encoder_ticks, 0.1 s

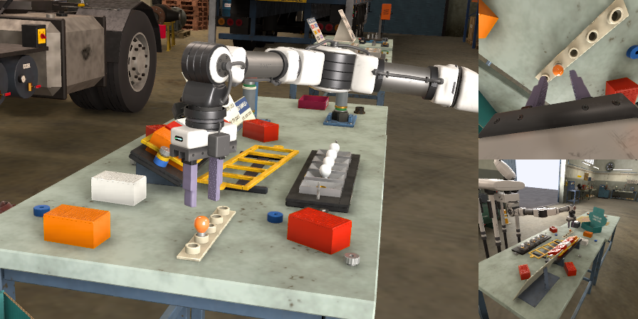R joints -1 95 -87 66 -87 94 97, 770 360 86, 0 1 -100, -50 -86 -1, 44. Torso joints 626. Base. Camera 491 1375 427, 20 -95 -25, -97 -22 4
2037,3127,1057,2797,1063,3119,3156,44,626,0,0,2048

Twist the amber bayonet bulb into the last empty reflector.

2038,3124,1055,2799,1061,3116,3157,44,626,0,0,2048
